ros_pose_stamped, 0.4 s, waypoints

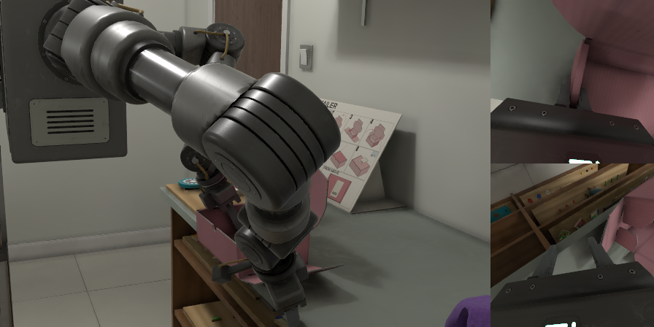R 368 -291 822, 40 47 -79, -1 86 51, 60. L 445 113 826, 47 2 -88, 2 -100 -2, 9. Camera -58 -1097 1264, 39 90 -22, 92 -39 2
right_pose: {position: {x: 0.3679, y: -0.2910, z: 0.8219}, orientation: {x: 0.049, y: 0.944, z: 0.261, w: 0.198}}
right_gripper: {position: 0.0596}
left_pose: {position: {x: 0.4455, y: 0.1134, z: 0.8264}, orientation: {x: -0.970, y: -0.008, z: -0.243, w: 0.010}}
left_gripper: {position: 0.0094}

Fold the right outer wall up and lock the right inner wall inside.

right_pose: {position: {x: 0.4458, y: -0.2373, z: 0.8833}, orientation: {x: 0.042, y: 0.950, z: 0.229, w: 0.207}}
right_gripper: {position: 0.0598}
left_pose: {position: {x: 0.4464, y: 0.1139, z: 0.8255}, orientation: {x: -0.970, y: -0.005, z: -0.244, w: 0.013}}
left_gripper: {position: 0.0069}
